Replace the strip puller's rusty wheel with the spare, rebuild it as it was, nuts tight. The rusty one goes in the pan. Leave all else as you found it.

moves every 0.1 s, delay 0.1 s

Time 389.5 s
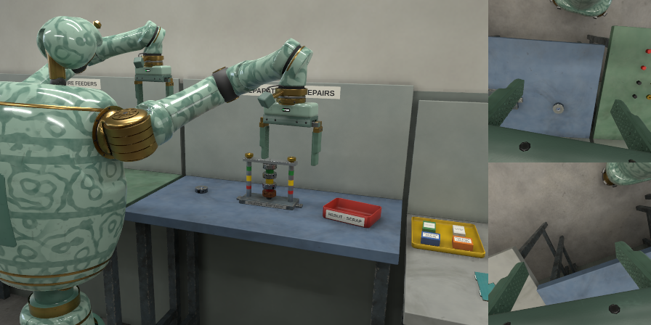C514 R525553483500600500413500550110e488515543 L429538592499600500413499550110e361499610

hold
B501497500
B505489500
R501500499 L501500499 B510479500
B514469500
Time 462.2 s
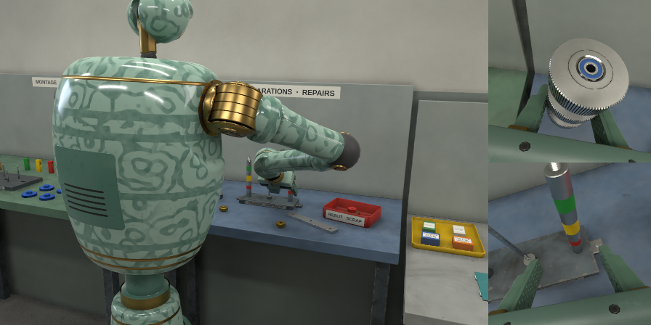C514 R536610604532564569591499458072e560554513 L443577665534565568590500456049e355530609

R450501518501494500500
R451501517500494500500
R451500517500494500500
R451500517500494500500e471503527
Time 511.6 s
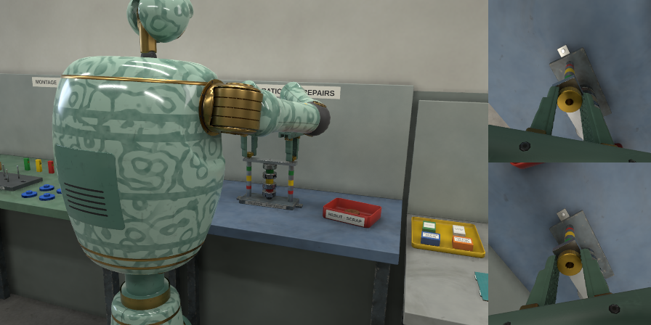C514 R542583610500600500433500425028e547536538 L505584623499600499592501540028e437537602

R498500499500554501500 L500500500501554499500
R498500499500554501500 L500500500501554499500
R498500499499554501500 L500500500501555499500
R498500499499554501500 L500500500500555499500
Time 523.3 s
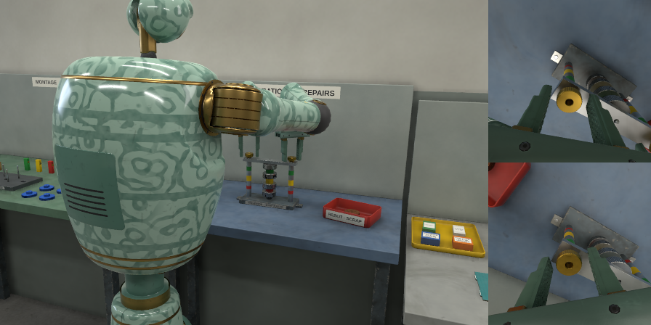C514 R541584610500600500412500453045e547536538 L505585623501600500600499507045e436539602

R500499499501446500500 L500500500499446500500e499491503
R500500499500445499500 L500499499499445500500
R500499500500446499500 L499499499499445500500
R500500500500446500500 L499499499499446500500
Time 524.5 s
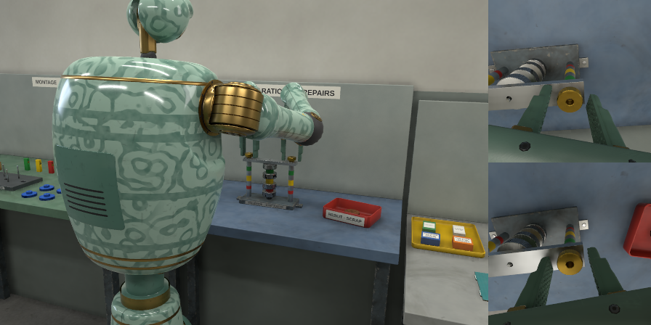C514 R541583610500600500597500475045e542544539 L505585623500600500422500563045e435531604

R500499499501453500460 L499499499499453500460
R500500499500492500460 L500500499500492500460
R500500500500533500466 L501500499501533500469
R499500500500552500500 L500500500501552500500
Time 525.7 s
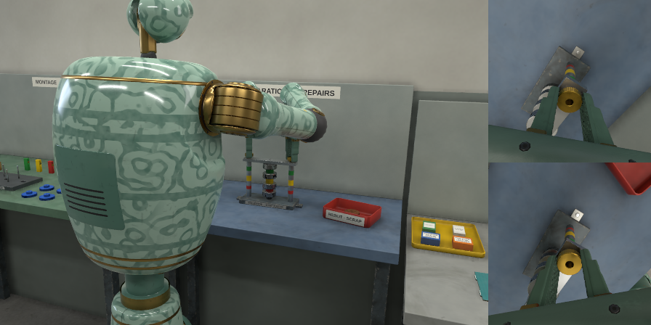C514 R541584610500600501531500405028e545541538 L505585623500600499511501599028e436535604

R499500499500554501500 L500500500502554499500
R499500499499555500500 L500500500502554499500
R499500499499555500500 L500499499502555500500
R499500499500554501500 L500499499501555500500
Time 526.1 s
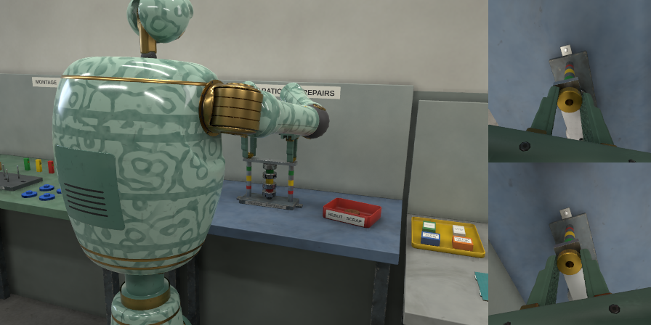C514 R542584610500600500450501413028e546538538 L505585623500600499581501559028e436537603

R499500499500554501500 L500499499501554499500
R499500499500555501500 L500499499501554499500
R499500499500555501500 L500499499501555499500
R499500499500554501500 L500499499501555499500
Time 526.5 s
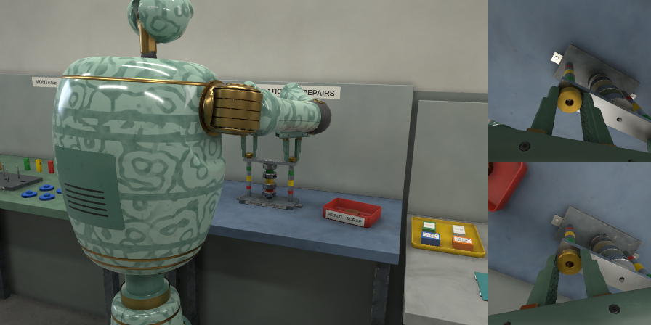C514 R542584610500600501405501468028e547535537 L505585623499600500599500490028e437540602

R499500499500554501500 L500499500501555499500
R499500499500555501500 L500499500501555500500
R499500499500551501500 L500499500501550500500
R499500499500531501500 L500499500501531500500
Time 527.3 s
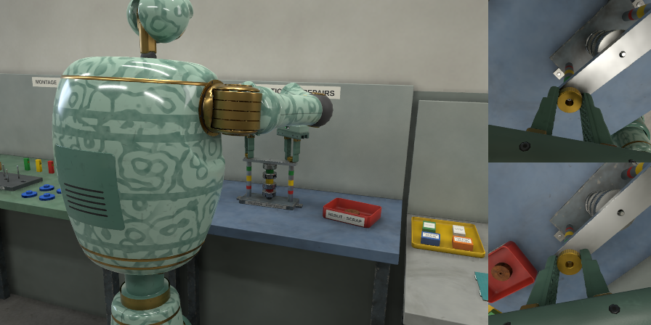C514 R542584610501600500438500579028e548531537 L505585623500600500525500403028e438542600

R499500499500453501500 L499499500500454500500
R499500499500445500500 L500499500500446500500
R499499499500444500500 L500500499500445500500
R500499500500445500500 L499500499500445500500
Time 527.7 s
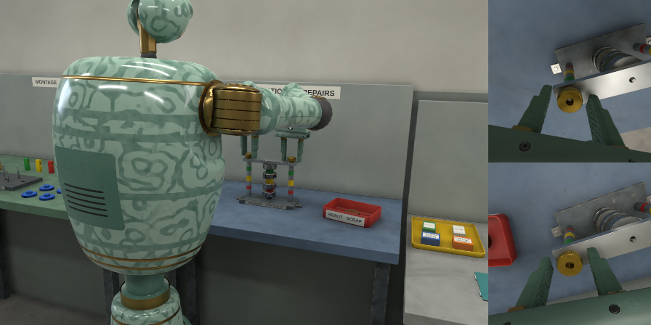C514 R541584610500600500406500534045e548533537 L505585623500600500572500430045e438541601

R500500500500446500500 L500499499499446499500
R499500500500446500500 L500499499499446500500
R500500499501446500500 L499499500499446500500e498492504
R500499499501445500500 L500500499500445500500
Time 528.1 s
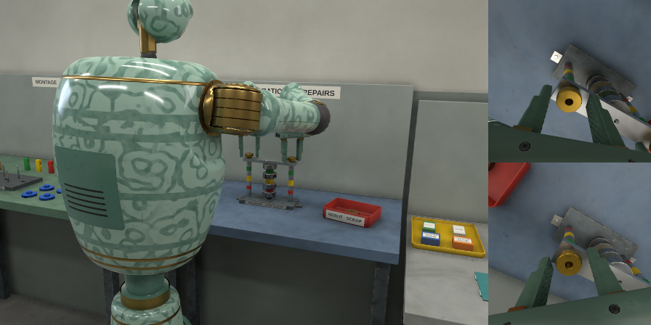C514 R541584610500600500412500453045e547537538 L505585623500600500600500506045e437540602

R500499500500445500500 L500500499500445500500
R500499500500446500500 L500499499499446500500
R500499500500446500500 L499499500499446500500
R499500500501446500500 L499499499499446500500
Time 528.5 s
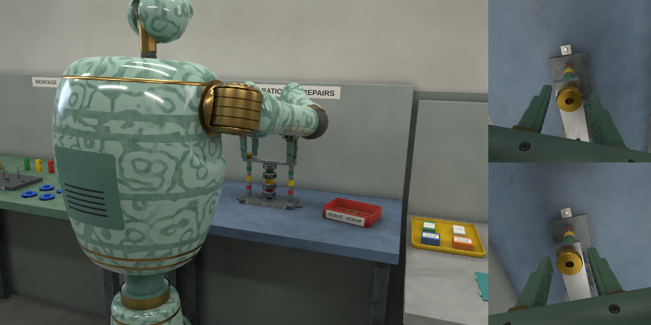C514 R542584610500600500476500403045e546539538 L505585623500600500562500578045e436537603

R499500500501446500500 L499499499499446500500
R499499499500445499500 L500500499499445500500
R500499499500445499500 L500500500500445500500
R500499500501446500500 L500499500500446500500
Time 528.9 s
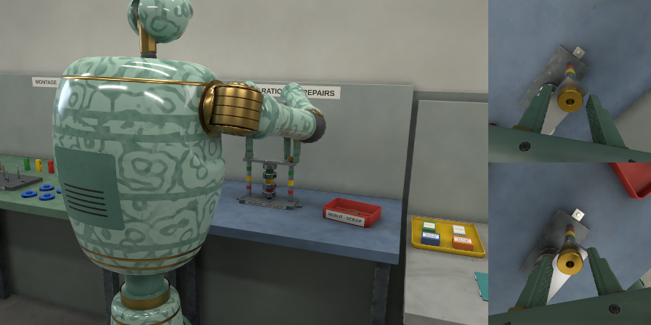C514 R541584610500600500556500417045e544542538 L505585623500600500484500599045e435534604

R500500500500446500500 L499499499499446500500
R499500499500445500500 L499499499499445499500
R499499500500445500500 L499500500499446499500
R500499500501446500500 L500500499499446500500
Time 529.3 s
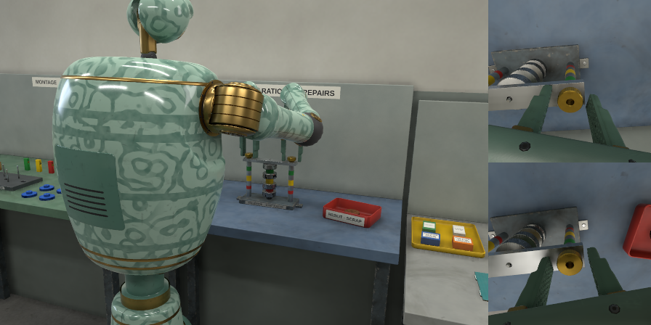C514 R541584610500600500599500486045e542545539 L505585623500600500416500554045e435531605

R500500499500454500460 L500499499499453500460
R500500499500492500460 L500499499500492500460
R499499500500533500460 L499500500501533500470
R499499500500551500490 L500500499501551500500
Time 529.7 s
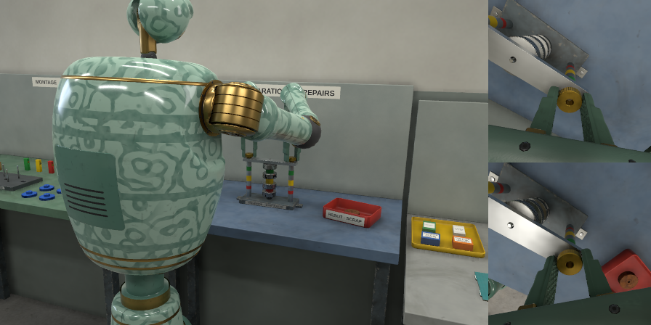C514 R541584610500600500591500542031e541546539 L505585623500600500400500499028e435530605

R499499500500555500490 L500499499501555500500e501504499
R499499500500555500490 L500499499500555500500
R499499500500555500500 L500499499501555500500
R499499500500555500500 L500499499501555500500
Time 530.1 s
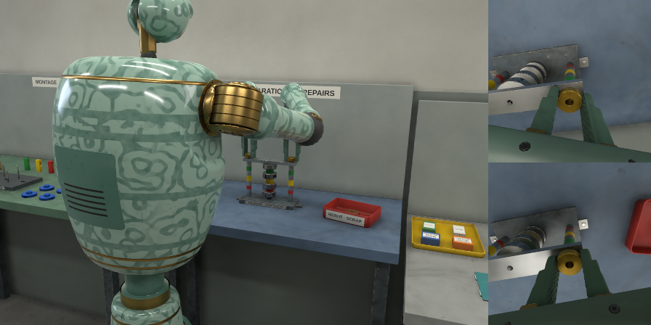C514 R541584610500600500595500469028e543544539 L505585623500600500426500568028e435532604

R499499500500555500500 L500499500501555500500
R500499500500554500500 L500499499501554500500
R500499500500554500500 L500499499501554500500
R500499499500555500500 L500499499501555500500
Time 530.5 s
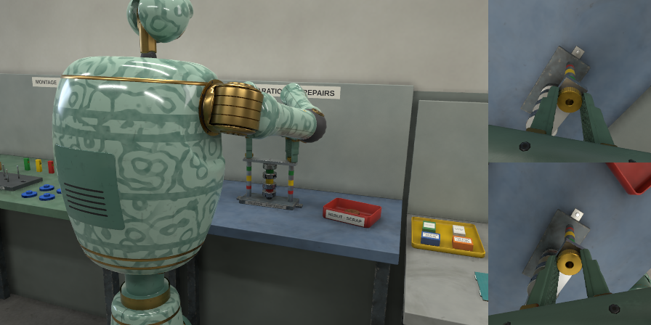C514 R541584610500600500531500405028e545541538 L505585623500600500511500599028e435535604

R500499499500554500500 L500499499501555500500
R500499499500555500500 L500499500502555499500
R499499499499555500500 L500499500501554499500
R499499499499554500500 L500499500501554499500
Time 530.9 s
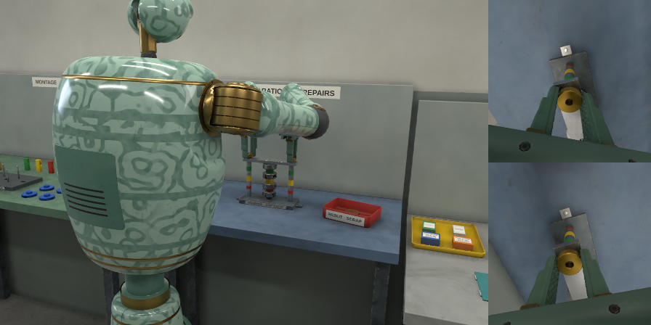C514 R541584610500600501450500413028e546539538 L505585623500600499581501558028e436538603

R499499499500554500500 L500499500501555499500
R499499499500555501500 L500499500502555499500
R499500499500555501500 L500499500502554499500
R499500499500556500500 L500499500501554499500
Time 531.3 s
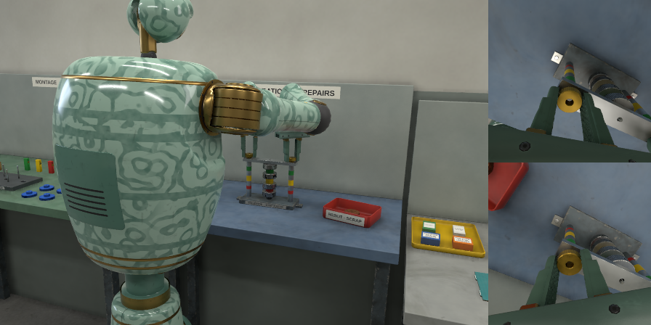C514 R542584610500600500406501467028e547536537 L505585623499600499599501489028e437540601

R499500499500556500500 L500499500500555499500
R499499500500556501500 L500500499500555500500
R500499500500552501500 L499500499501552500500
R500499500500533500500 L499500499500533499500
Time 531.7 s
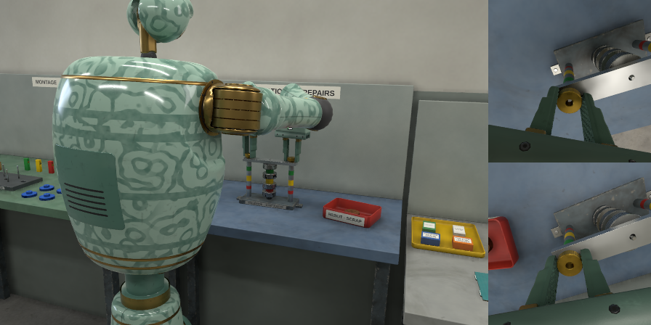C514 R541584610500600500418500557029e548532537 L505585623500600500551500414029e438542600

R500499500500512500500 L499499500500512499500
R499499499
hold
hold
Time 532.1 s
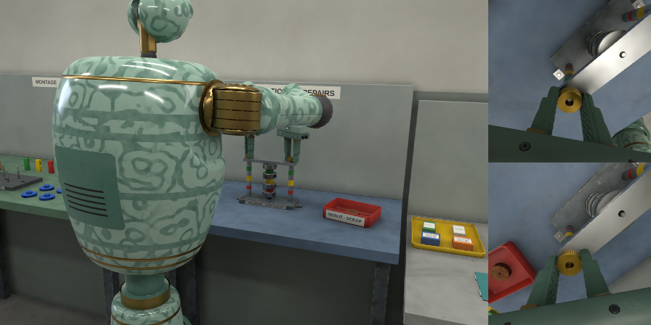C514 R542584610500600500437500578028e548531537 L505585623500600500525500403028e438543600

L499499500500477500517
L499499500499454500500
L500500499499446500500
L500500499500446500500e498493504
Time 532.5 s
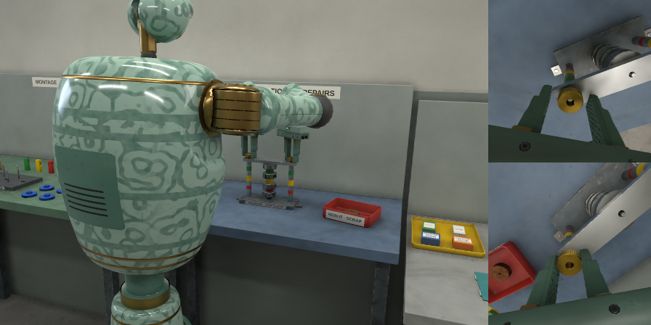C514 R542584610500600500437500578028e548531537 L505585623500600500564500423045e437542601

Re501496500 L499499499500445500500
L499499499499445500500
L500499499499446500500
L500499499499453500460
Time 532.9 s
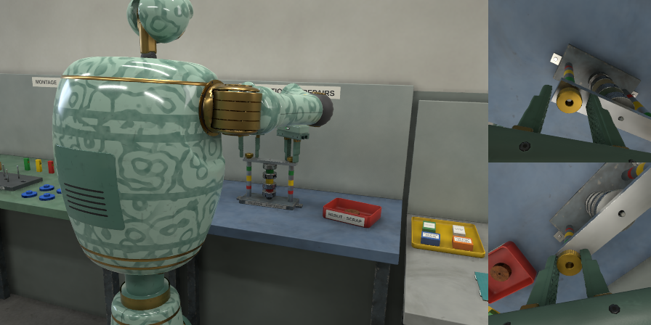C514 R542584610500600500438500578028e548530537 L505585623500600500600500496045e436540602

L499499499500492500460
L499499500501533500460
L500499500501552500490
L500499499500556500490
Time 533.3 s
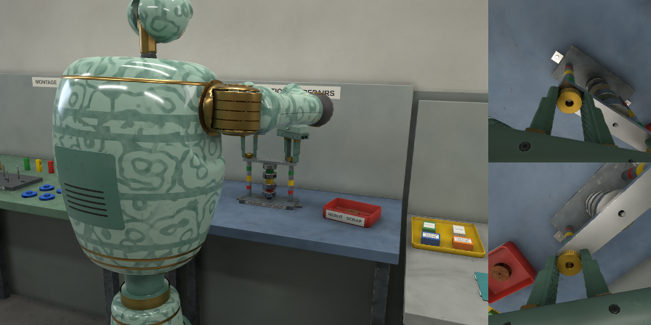C514 R542584610500600500438500578028e548530537 L505585623500600500600500501029e437539602

L500499499500556499490
L500499499501556499500
L499499499501556499500
L499499499500551499500
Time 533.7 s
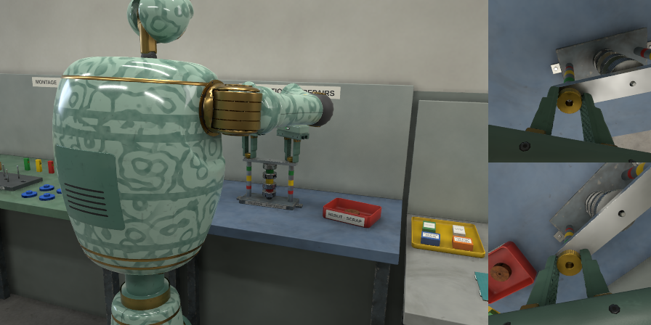C514 R542584610500600500438500578028e548530537 L505585623500600500560500420029e438541601

L499499500500533500500
L499499500500512500500
hold
hold
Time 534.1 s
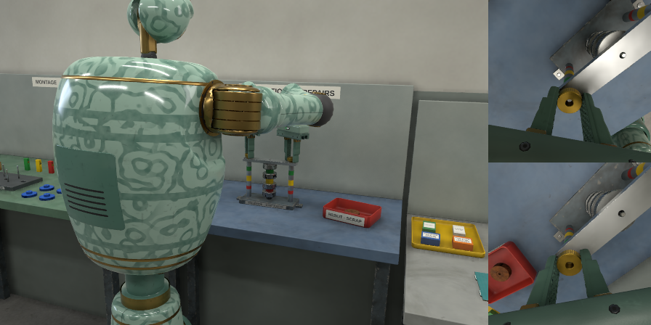C514 R542584610500600500438500578028e548530537 L505585623500600500525500403028e438542600

R499499499500500500518 L499499500500501500518
R499498499 L499498500
R499497499 L499497500
R499495499 L499496499
R499489499 L499491498
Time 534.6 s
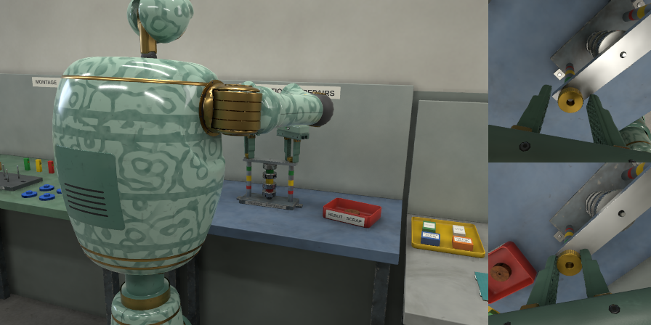C514 R542584610500600500438500578028e549530537 L505585624500600500524500403046e438542600

R501485498 L497487498
R506484492 L489486497
R513483483500500500514 L478488496500500500514
R521485471 L465488493
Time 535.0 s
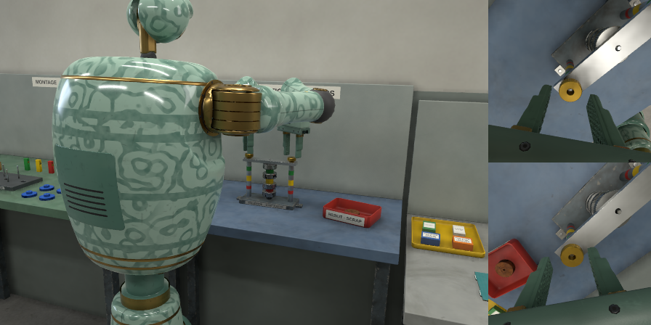C514 R542580609500600500438500578046e550527536 L504581623500600500524500403046e436541602

R527488462 L454489490
R530490459 L449490489
R532491458 L448491489
R531492459 L449491490
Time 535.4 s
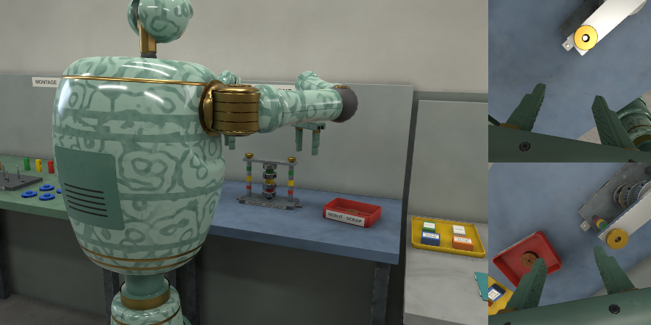C514 R554573594500600501438500578060e562525521 L485575619501600501524501403060e416542612

R528493463 L453492490
R521495472 L464494492
R514496481 L476496495
R507498491 L488498497
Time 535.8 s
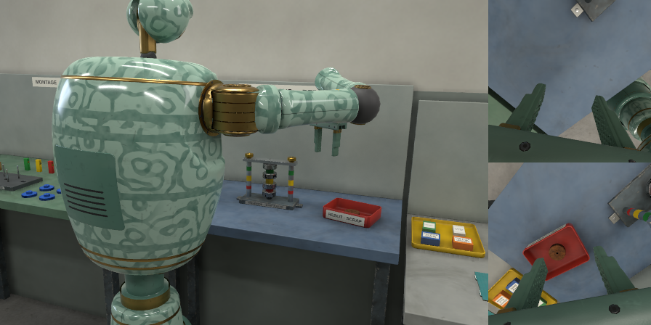C514 R566570578500600501438499578060e570524506 L466572616501600501524500403060e396539617

L496499499
R500500499
hold
hold
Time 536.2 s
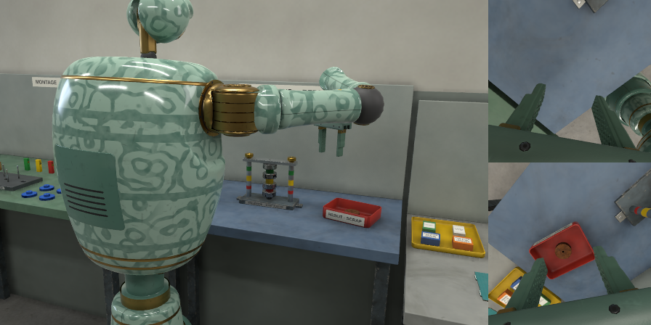C514 R568570576500600500438500578060e571523503 L463571615500600500524500403060e394538617

hold
hold
L500500499
hold
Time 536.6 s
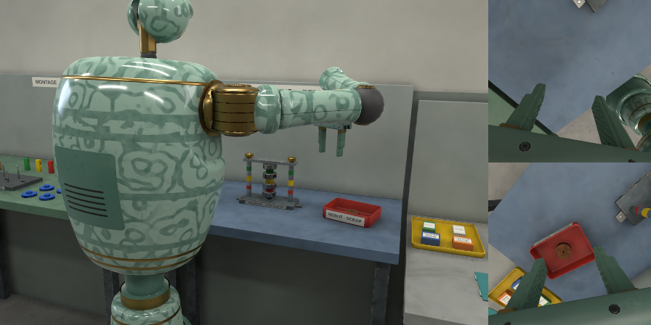C514 R568570576500600500438500578060e571523503 L463571615500600500524500403060e394538617

hold
hold
hold
hold
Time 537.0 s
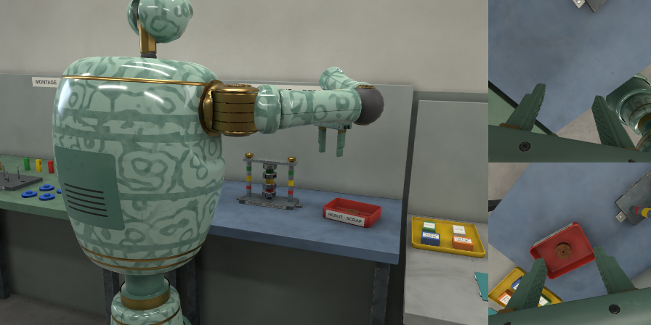C514 R568570576500600500438500578060e571523503 L463572615500600500524500403060e394538617

done
